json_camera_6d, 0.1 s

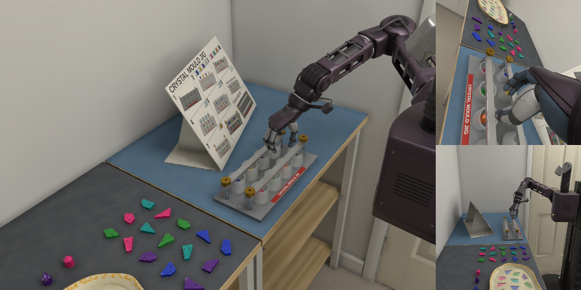R 175 3 1101, 7 82 56, -95 23 -22, 37, tips 12 15 104, 20 64 105, 5 64 105, -8 34 55, -18 33 50. Base. Camera 759, -6 -82 -57
{"arm": {"position": [0.175, 0.003, 1.101], "rotation": [0.306, 0.520, -0.797, -0.950, 0.227, -0.216], "gripper": 0.037, "thumb": [0.012, 0.015, 0.104], "index": [0.020, 0.064, 0.105], "middle": [0.005, 0.064, 0.105], "ring": [-0.008, 0.034, 0.055], "little": [-0.018, 0.033, 0.050]}, "base": [0.000, 0.000, 0.000]}

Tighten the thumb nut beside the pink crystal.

{"arm": {"position": [0.140, 0.029, 1.066], "rotation": [0.388, 0.505, -0.771, -0.920, 0.264, -0.290], "gripper": 0.037, "thumb": [0.012, 0.014, 0.104], "index": [0.020, 0.064, 0.105], "middle": [0.005, 0.065, 0.105], "ring": [-0.008, 0.034, 0.055], "little": [-0.018, 0.033, 0.049]}, "base": [0.000, 0.000, 0.000]}
